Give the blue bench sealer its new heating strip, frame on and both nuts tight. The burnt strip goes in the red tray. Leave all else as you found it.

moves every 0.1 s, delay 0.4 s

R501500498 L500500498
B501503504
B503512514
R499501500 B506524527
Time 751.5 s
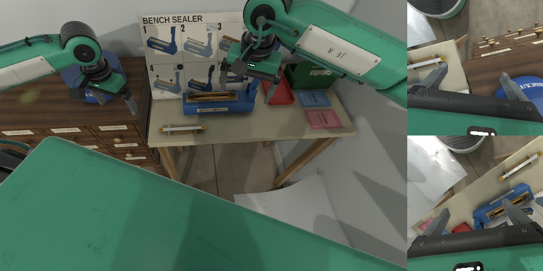C559 R531593340500600500406500535110e614560300 L436617348501600500406501535110e357565298 E520558

B508536540
B509546551
B511553560
R500500497 B512558566
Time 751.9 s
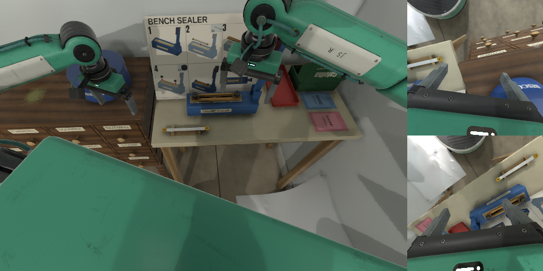C559 R531593341500600501406499535110e614560299 L435616348500600500406500535110e358565300 E520558

B512561570
B511562570
B511559568
B511555563
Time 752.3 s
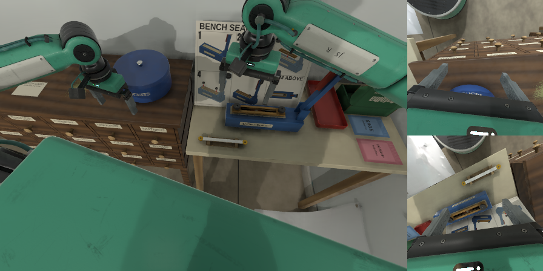C559 R530593340500600500406500535110e617560295 L436617348501600499406501535110e361564299 E520558

L499499496 B510546554
L499499496 B508537542
B506526530
B503514516
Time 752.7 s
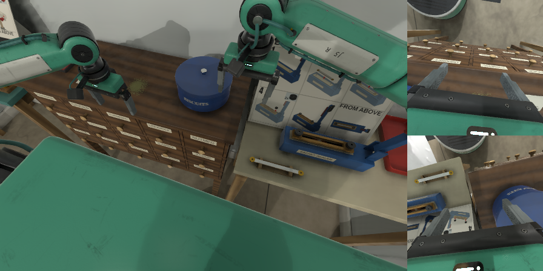C559 R530593339500600500406500535110e617560295 L435617347501600499406501535110e360561298 E520558

hold
hold
hold
hold
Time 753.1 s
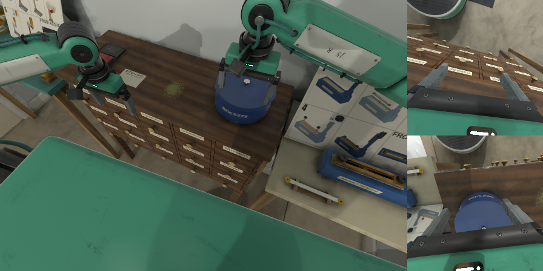C559 R530593339501600500406500535110e614560298 L436617347501600499406501535110e357559296 E520558

hold
hold
hold
hold
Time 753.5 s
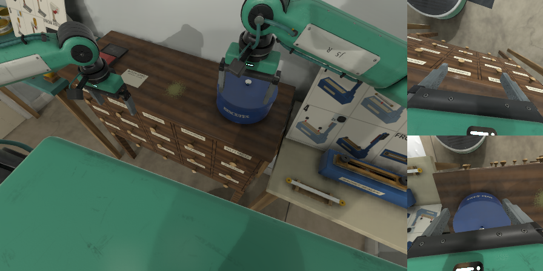C559 R530593340500600500406500535110e611560300 L435616347501600500406501535110e354560297 E520558

hold
L497500497
L498500498 E493499
E474495
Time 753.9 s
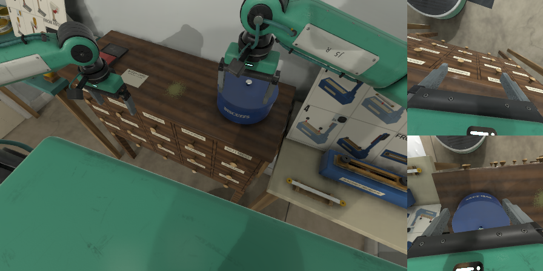C559 R530593339500600500406500535110e611560300 L435617347501600499406501535110e355559296 E520558

E445488
E412482
E383476
E361471
E349469
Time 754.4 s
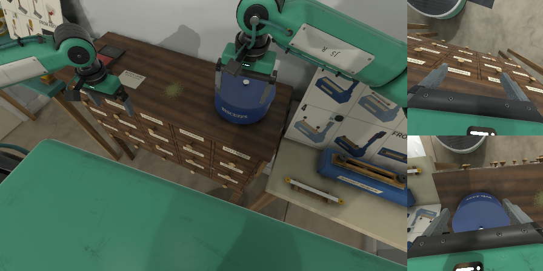C559 R526593340500600500405500532110e609560303 L431617345501600499405501532110e353561292 E519558

E347468
E355470
E374474
E401480
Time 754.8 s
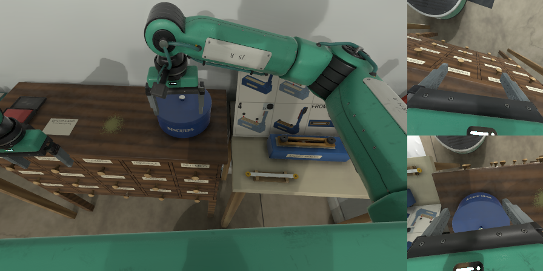C553 R478595338500600500401500488110e569561340 L390618301501600500401501488110e342562220 E493553

E435487
hold
hold
hold
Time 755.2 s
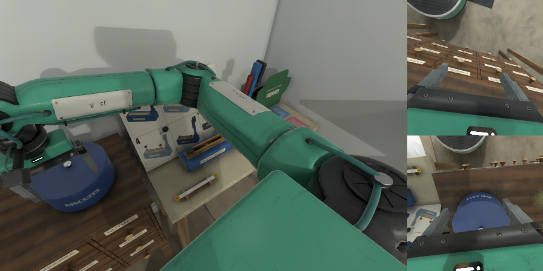C546 R420597300500600500427500432110e492564356 L371621219501600500427501432110e380565125 E457545

hold
hold
hold
R502500501500501500495
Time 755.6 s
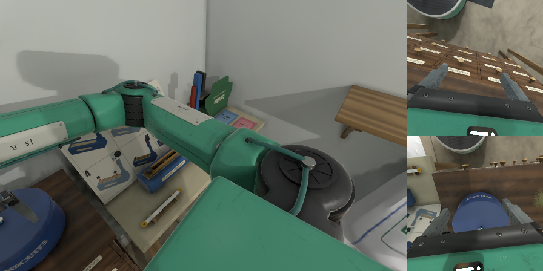C543 R406598279500600500444500417110e464565349 L376622189501600500444501417110e407566099 E444543

R505502505500508500500e504493505
R509503510500516500487e510484512
R513504517500527500500e516478518
R517506522500536500487e521487520 Le498515503
R519507525500541500500
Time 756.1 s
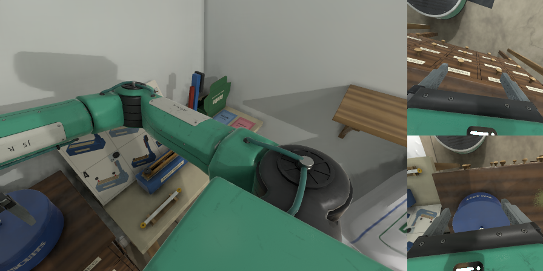C543 R406598279500600500443500418105e464565349 L377622189501600501444501417110e407566099 E444543

R520507525500543500488 L502500497
R520508526500544500500
R520508526500544500487
R520508526500544500500
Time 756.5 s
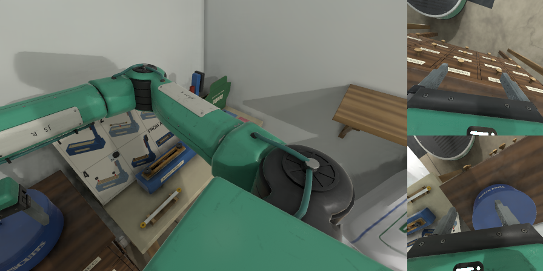C543 R412601287500600500413500451080e471557357 L377622189501600501444501417110e407565099 E444543

R520507526500544500490
R520507525501544500500
R520508525501544500497
R520508526500543500500
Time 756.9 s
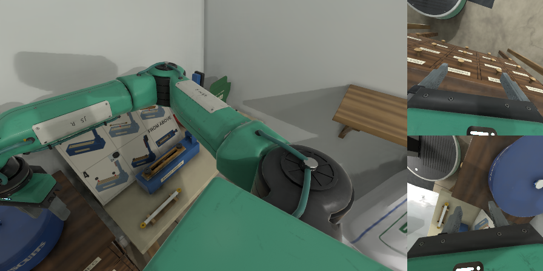C543 R420604298500600500401500515055e482559365 L376622189501600501444501417110e407565099 E444543

R520508526500544500500e530504513
R520508526500544500500e529503511
R520508526500544500500e528505509
R519508526500544499500e527505508
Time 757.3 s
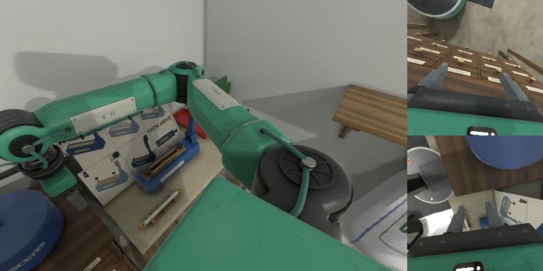C543 R427607308500600500425500566042e494561372 L376622189501600501444501417110e407565099 E444543

R519507525501543500500
R520507526501544500500
R520508526500544500500
R520508526500544500500
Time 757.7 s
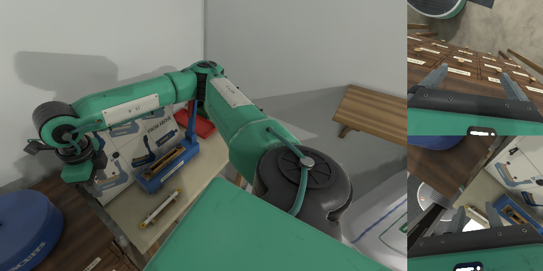C543 R436611321500600500490500599042e508563378 L376622189501600501444501417110e407565099 E444543

R520509526501544500500
R522513529501543499500
R523517531500542500500e532502501
R522519530500536500500
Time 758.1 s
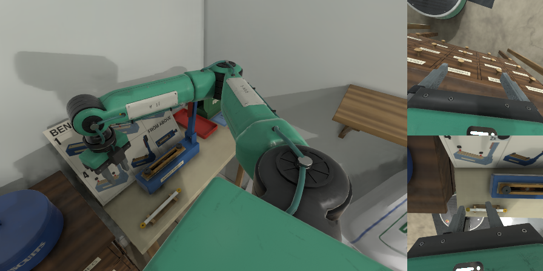C543 R444614332500600500553500585042e522564381 L376622189501600501444501417110e407565099 E444543

R520519525500528500500
R513519515500517500500
R505516506501507500500
R501510500
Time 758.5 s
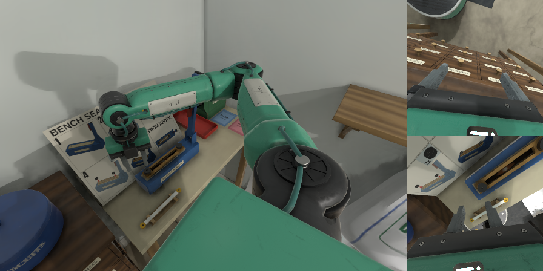C543 R453620345500600500593500536042e538565382 L376622189501600501444501417110e407565099 E444543

hold
hold
hold
hold
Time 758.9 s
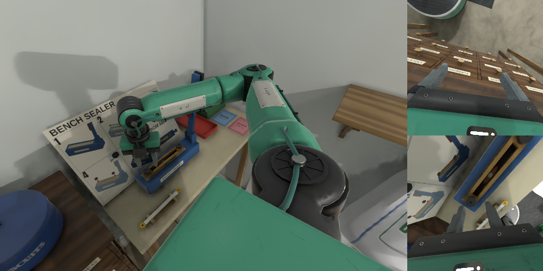C543 R456627351500600500599500515042e546567381 L376622189501600500444501417110e407565099 E444543

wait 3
R497504499
R493509500
R494514500
R498517500
R501515499
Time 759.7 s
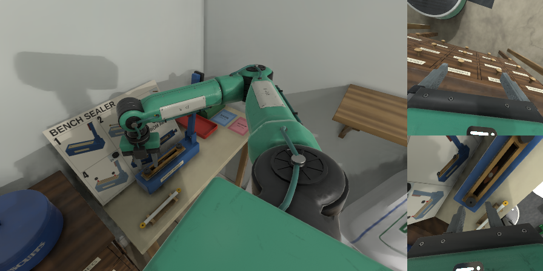C543 R456627351500600500599500515042e546567381 L376622189501600500444501417110e407565099 E444543

R502511499
hold
R501502500
hold
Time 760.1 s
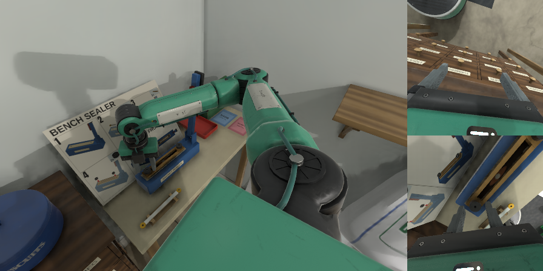C543 R454633351500600500599500516042e543570381 L376622189501600500444501417110e407565099 E444543

R501500500500500500473
hold
hold
hold
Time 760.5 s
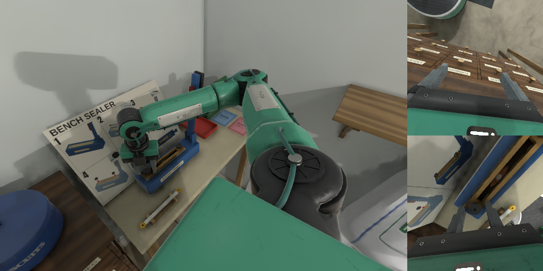C543 R454635351500600500599500516042e543571381 L376622189501600500444501417110e407565099 E444543

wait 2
R501500499500490500500
R501500499500477500500
R501500499499464500500
R501500499499454500500e494496501
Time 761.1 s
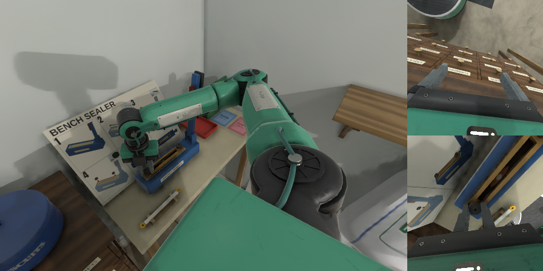C543 R454635351500600500599500516023e543571381 L376622189501600500444501417110e407565099 E444543

R501500499499449500500
R501500499499448500504
R501500499499448500500
R501500499499449501500
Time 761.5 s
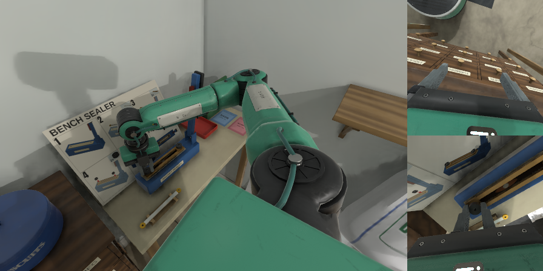C543 R454635351500600500585500553023e543571381 L376622189501600500444501417110e407565099 E444543

R501500499499449501500e496496501
R501500499499449500500
R501500499499448500500
R501500499499449500500
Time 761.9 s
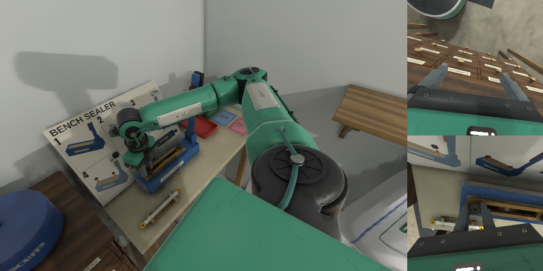C543 R454636351500600500524500597024e542569381 L376622189501600500444501417110e407565099 E444543

R501500499499449500500
R501500499499449500500
R501500499499449500500e492497500
R501500499499449500500
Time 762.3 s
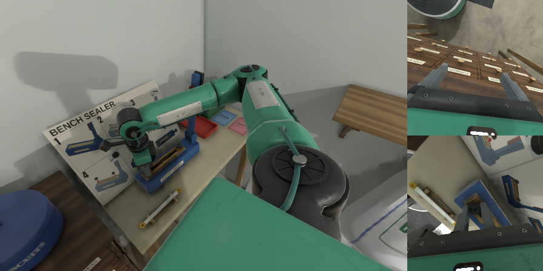C543 R454635351500600500450500586024e542567381 L376622189501600500444501417110e407565099 E444543

R501500499499448500500
R501500498499449500500
R502501498500449500500
R502501498500449500500e493496501
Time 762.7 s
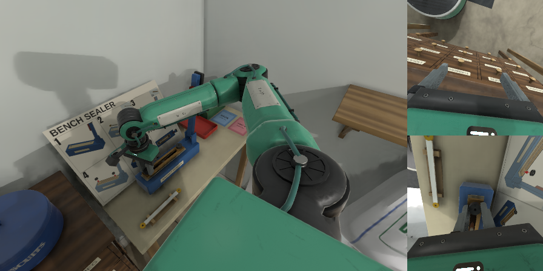C543 R454636351499600500404499528024e542567381 L376622189501600500444501417110e407565099 E444543

R502501499499449499500
R502501499499448499500
R502501499499449500500
R502501499500451500500
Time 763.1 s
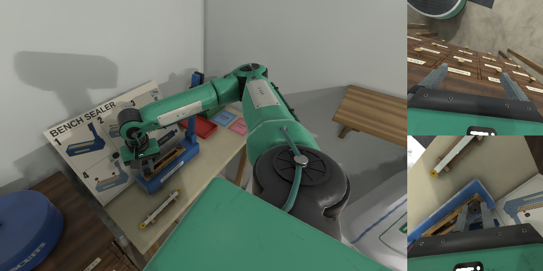C543 R454636351499600500412500453024e543566381 L376622189501600500444501417110e407565099 E444543

R502501499500459500500
R502501499500472500510
R502501499500496500500
R501500499500519500500e493501500
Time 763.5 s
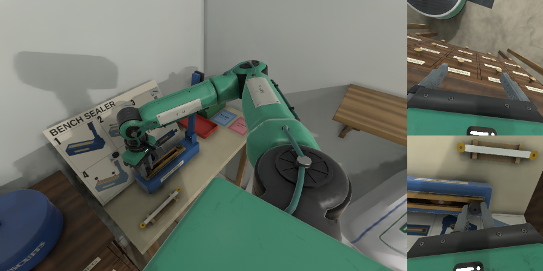C543 R454635351500600500468500405024e542564382 L376622189501600500444501417110e407565099 E444543

R501500500500538500500
R501500500500550500500
R501500500500555500500e494502500
R501500500501556500500
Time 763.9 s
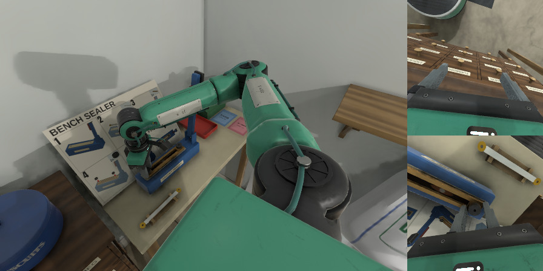C543 R454635350500600500493500400034e542565382 L376622189501600500444501417110e407565099 E444543

R501500500501556500500
R501501499500556500500
R501500499500556500500
R501500500500556500500e494501500
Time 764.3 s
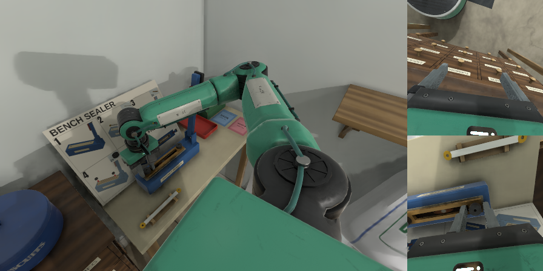C543 R454635351500600500428500431034e542565382 L376622189501600500444501417110e407565099 E444543

R501500500500556500500
R501500500501556500500
R501501499501556500500
R501500499500555500500
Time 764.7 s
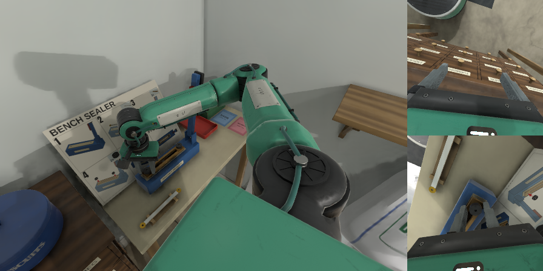C543 R454635350500600500400500508034e542567381 L376622189501600500444501417110e407565099 E444543

R501500499500556500500e494502500
R501500500501556500500
R501500500501555500500
R501500499500556500500
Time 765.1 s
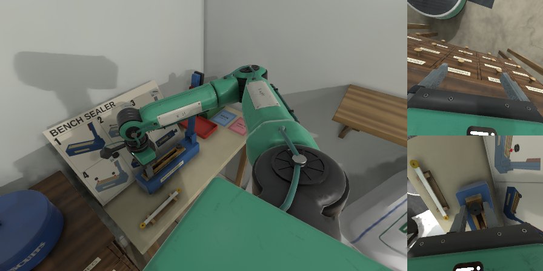C543 R454636350500600500439500579034e542568381 L376622189501600500444501417110e407565099 E444543

R501501499500556500500
R501501500501556500500e494503500
R501501500501556500500
R501500499500554500500
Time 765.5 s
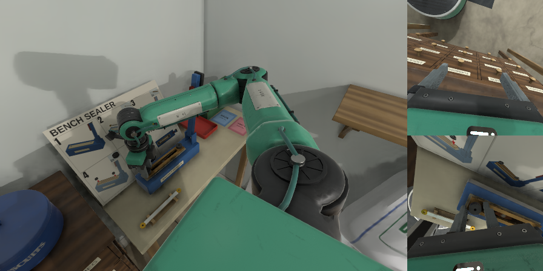C543 R454635351500600500518500598034e543569381 L376622189501600500444501417110e407565099 E444543

R501500499500544500500
R501500500500530500486
R501500500500506500500
R501500500500482500500e494497501
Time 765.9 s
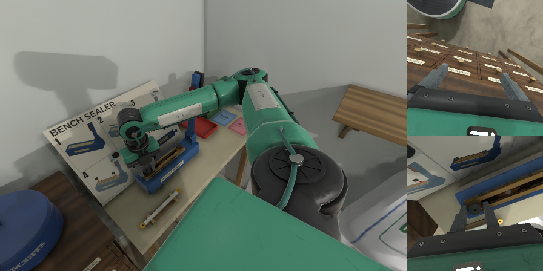C543 R454636351500600500585500553034e543570381 L376622189501600500444501417110e407565099 E444543

R501500500500462500500
R501500500500450500494
R501500500500445500500
R501500500500444500500
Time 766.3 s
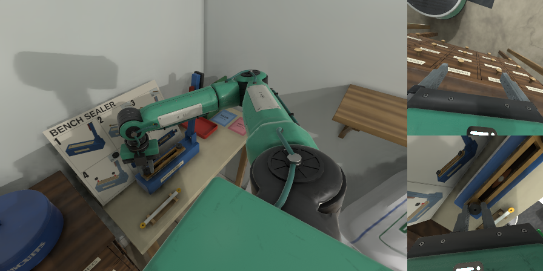C543 R454636351500600500596500527024e543571381 L376622189501600500444501417110e407565099 E444543

R501500499500444500500e494497501
R501500499499444500500
R501500499499444500500
R501501499499444500500
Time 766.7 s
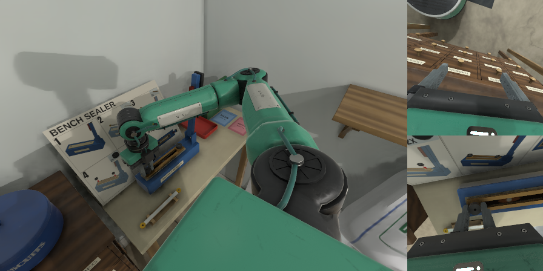C543 R454636351500600500553500585024e543570381 L376622189501600500444501417110e407565099 E444543

R501501499499444500500e494497501
R501501499499444500500
R501501499499444500500
R501501498499444500500
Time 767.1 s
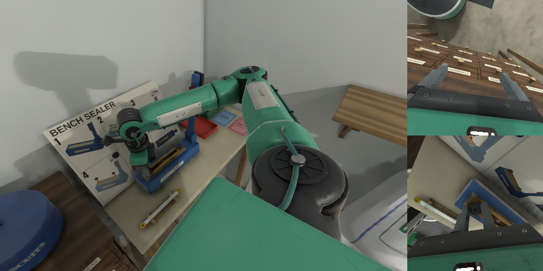C543 R454636351500600500472500596024e542569381 L376622189501600500444501417110e407565099 E444543

R501501498499444500500
R501501498499444500500e492498500
R501501498499444499500
R502501498499444499500
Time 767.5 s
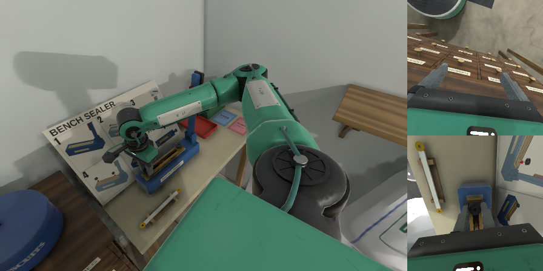C543 R454635351500600501410499544024e542567381 L376622189501600500444501417110e407565099 E444543

R502501498499444499500
R502501498499445499500e493496501
R502501498499444499500
R502501499499445500500
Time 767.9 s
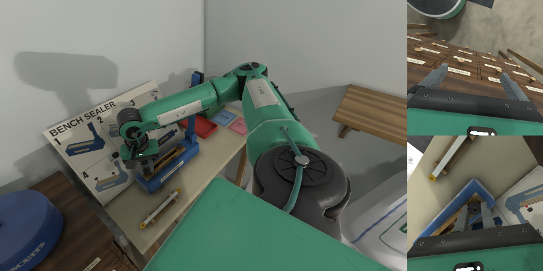C543 R454635351499600501407500462024e542566381 L376622189501600500444501417110e407565099 E444543

R502501499499455500500
R502501499500468500500
R502501499500483500500
hold
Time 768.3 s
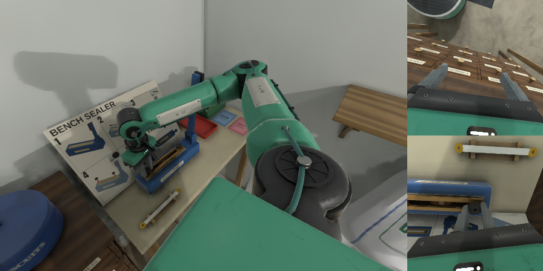C543 R454635351500600500466500406024e542564382 L376622189501600500444501417110e407565099 E444543

hold
R502501499500512499510
R502501499500526499509
R502501499500540500500e494501500
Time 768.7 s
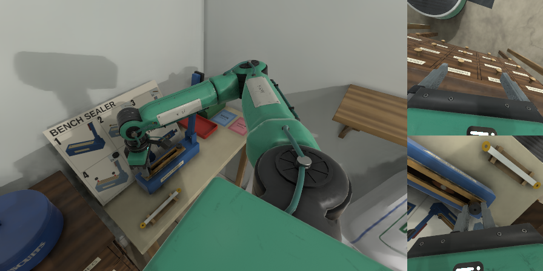C543 R454635351499600500505500400024e542564382 L376622189501600500444501417110e407565099 E444543

R501500500500550500500
R501500500500555500500
R501500500501556500500
R501500500501555500500
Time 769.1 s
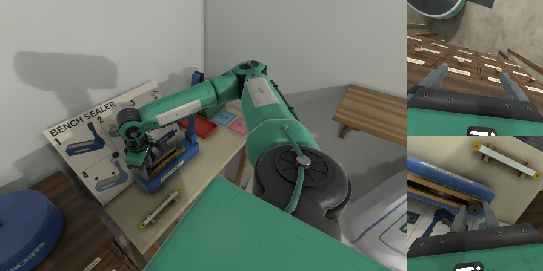C543 R454636350500600500480500402033e542565382 L376622189501600500444501417110e407565099 E444543

R501500499500556500500e494502500
R501501500500556500500
R501500500501556500500
R501501500501556500500
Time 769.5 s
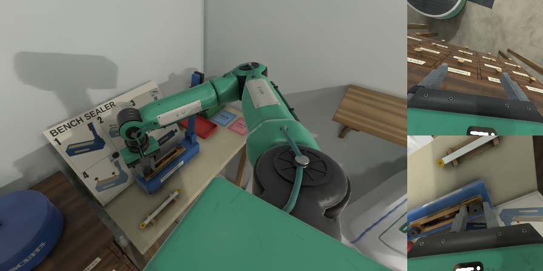C543 R454636351500600500415500448033e542566381 L376622189501600500444501417110e407565099 E444543

R501500500501556500500e495504500
R501500499500556500500
R501500499500556500500
R501501500501555500500e494504500
